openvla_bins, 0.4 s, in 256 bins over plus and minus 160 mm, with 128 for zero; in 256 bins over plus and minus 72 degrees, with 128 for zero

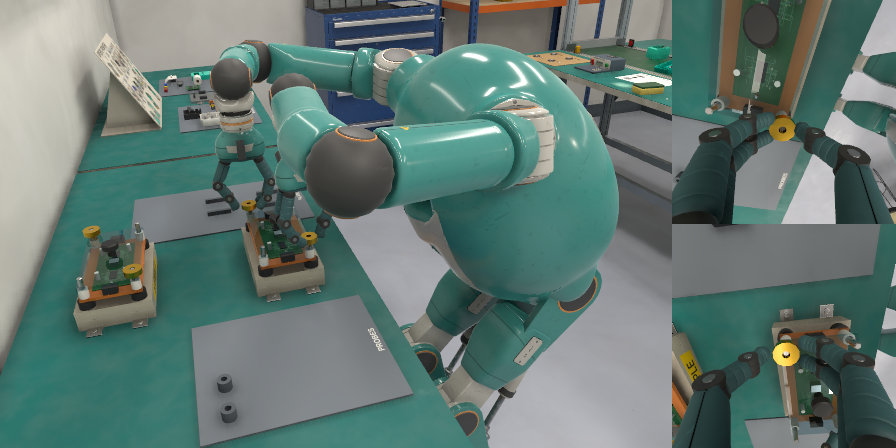R -172 -45 1069, 4 89 46, 98 -14 17, 31, tips 0 -24 146, 12 23 146, -12 24 146. L -46 15 940, 8 88 47, 88 -28 38, 21, tips 0 20 146, 12 -18 146, -12 -18 147. Base. Camera 1347, -5 -88 -46

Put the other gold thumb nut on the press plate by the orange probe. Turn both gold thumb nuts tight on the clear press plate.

128 128 127 124 53 89 45 128 132 128 128 124 128 128 125 128 128 128 127 133 201 167 12 128 128 128 128 128 128 128 128 128 128 128 128
